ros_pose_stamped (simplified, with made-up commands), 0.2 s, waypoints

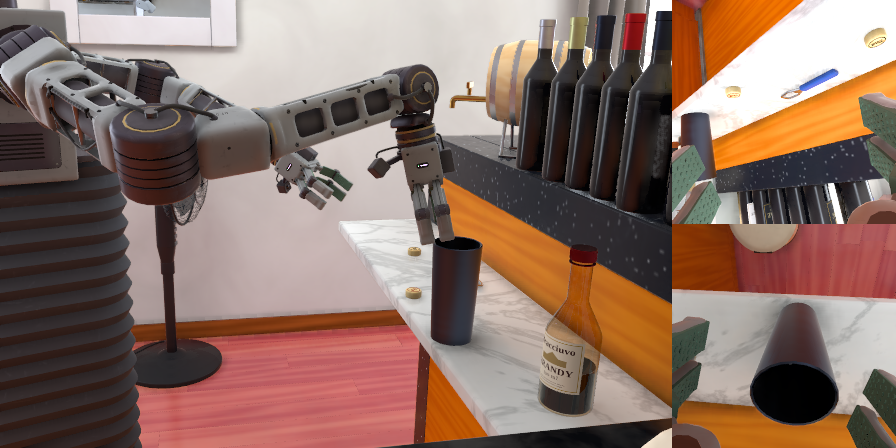R 577 -617 1003, 19 -15 -97, 57 82 -2, 112. L 637 -211 971, 50 -69 -52, 79 61 -6, 112. Camera -88 -1406 1290, 50 83 -26, 86 -51 2
right_pose: {position: {x: 0.5769, y: -0.6172, z: 1.0030}, orientation: {x: 0.296, y: 0.947, z: -0.045, w: 0.112}}
right_gripper: {position: 0.1119}
left_pose: {position: {x: 0.6372, y: -0.2110, z: 0.9714}, orientation: {x: 0.368, y: 0.789, z: -0.239, w: 0.430}}
left_gripper: {position: 0.1120}

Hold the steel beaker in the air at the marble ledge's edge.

right_pose: {position: {x: 0.6121, y: -0.6239, z: 1.0015}, orientation: {x: 0.317, y: 0.939, z: -0.048, w: 0.124}}
left_pose: {position: {x: 0.6466, y: -0.2250, z: 0.9523}, orientation: {x: 0.380, y: 0.759, z: -0.244, w: 0.469}}
